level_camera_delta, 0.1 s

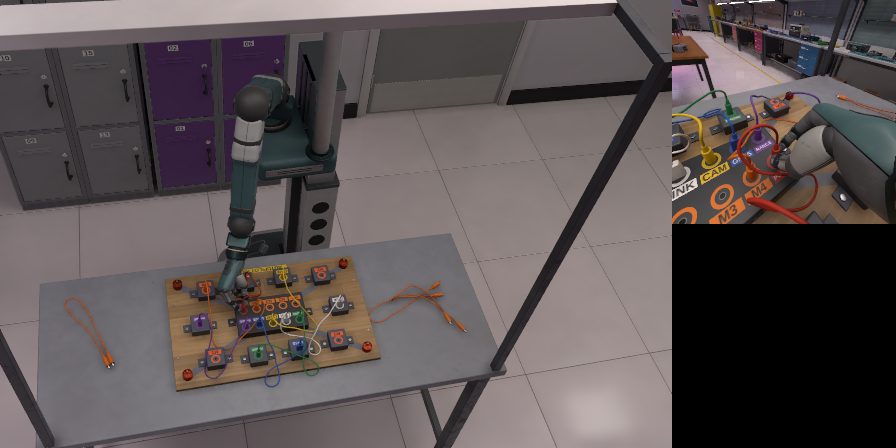R -98 1783 1143, 40 83 -38, -70 2 -71, 0, tips 15 36 123, 16 56 125, 7 45 63. Base. Camera 1846, 8 77 63, 100 -10 0

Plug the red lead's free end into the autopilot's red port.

R500504501501500500500t501513496i502487495m500500501 B500500500
